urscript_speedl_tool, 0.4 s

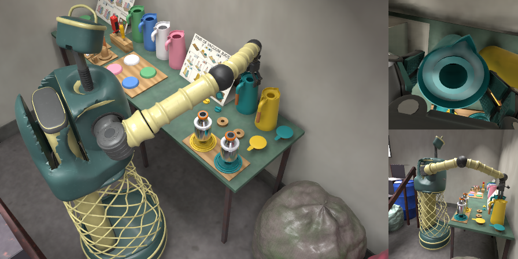R 303 1439 1658, 1 100 1, 58 0 -81, 102. Base. Camera 1665, -1 75 66, 100 1 0

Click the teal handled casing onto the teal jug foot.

speedl(in_tool([-0.015, 0.011, -0.156, 0.01, 0.00, -0.40]), a=5)
rq_move(45)
set_base([0.000, 0.000, 0.000])
